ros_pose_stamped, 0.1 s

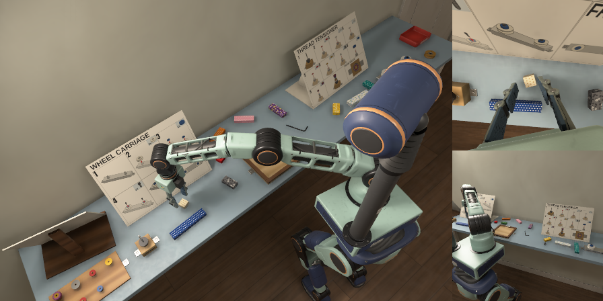R 387 599 64, 0 0 -100, 53 -85 0, 50. Base. Camera -335 613 1217, 58 -19 -79, -44 -89 -10
pose: {position: {x: 0.3868, y: 0.5989, z: 0.0639}, orientation: {x: -0.961, y: -0.275, z: -0.001, w: 0.001}}
gripper: {position: 0.0499}
base: {forward: 0.0000, left: 0.0000, turn_left: 0.000}

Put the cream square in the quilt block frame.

pose: {position: {x: 0.3868, y: 0.5977, z: 0.0626}, orientation: {x: -0.961, y: -0.275, z: -0.002, w: 0.001}}
gripper: {position: 0.0505}
base: {forward: -0.0001, left: 0.0000, turn_left: 0.000}
